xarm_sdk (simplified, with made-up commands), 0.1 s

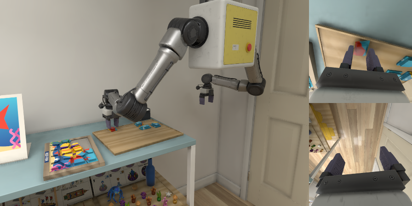R 338 -355 940, 0 0 -100, 0 -100 0, 94. L 456 369 901, 6 1 -100, -2 -100 -1, 36. Base. Camera -565 893 1287, 75 -62 -23, -64 -77 -2
right.set_servo_cartesian([338.5, -355.3, 940.0, -180.0, 0.0, 0.0])
right.set_gripper_position(850)
left.set_servo_cartesian([456.2, 368.7, 900.9, -179.6, -3.6, -1.3])
left.set_gripper_position(326)
base.move(0.0, 0.0, 0.0)

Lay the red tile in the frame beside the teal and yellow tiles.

right.set_servo_cartesian([338.2, -355.8, 940.1, -180.0, 0.0, 0.0])
left.set_servo_cartesian([457.1, 367.8, 890.6, -179.6, -3.7, -1.8])
